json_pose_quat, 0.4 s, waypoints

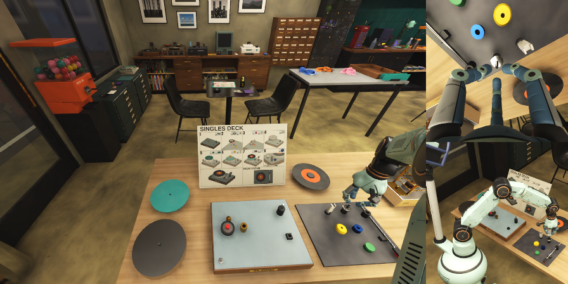R 414 -368 95, 0 0 -100, 90 44 0, 22, tips 0 -19 147, 17 9 147, -16 9 146. Base. Camera 59 205 681, 79 -5 -61, -6 -100 0
{"arm": {"position": [0.414, -0.368, 0.095], "rotation": [0.002, -0.529, -0.849, 0.000], "gripper": 0.022, "thumb": [0.000, -0.019, 0.147], "index": [0.017, 0.009, 0.147], "middle": [-0.016, 0.009, 0.146]}, "base": [0.000, 0.000, 0.000]}

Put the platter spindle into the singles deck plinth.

{"arm": {"position": [0.414, -0.369, 0.065], "rotation": [0.001, -0.529, -0.849, 0.000], "gripper": 0.020, "thumb": [0.000, -0.016, 0.147], "index": [0.014, 0.008, 0.147], "middle": [-0.015, 0.008, 0.146]}}
